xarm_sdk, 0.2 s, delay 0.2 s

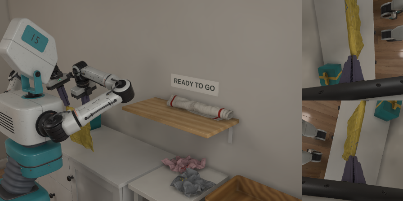R 355 5 310, 23 23 -95, 96 7 25, 2. L 354 210 306, 26 -9 -96, -96 -6 -26, 2. Base. Camera -529 -1360 839, 68 68 -29, 71 -71 -1
right.set_servo_cartesian([354.8, 4.7, 309.8, 165.0, -11.8, 97.4])
right.set_gripper_position(10)
left.set_servo_cartesian([354.1, 210.4, 306.1, -164.9, -5.8, -88.2])
left.set_gripper_position(14)
base.move(0.0, 0.0, 0.0)

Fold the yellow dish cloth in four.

right.set_servo_cartesian([354.6, 4.4, 309.8, 165.0, -11.7, 97.4])
right.set_gripper_position(0)
left.set_servo_cartesian([353.9, 210.4, 305.9, -164.9, -5.7, -88.1])
left.set_gripper_position(22)
base.move(-0.1, 0.1, 0.0)
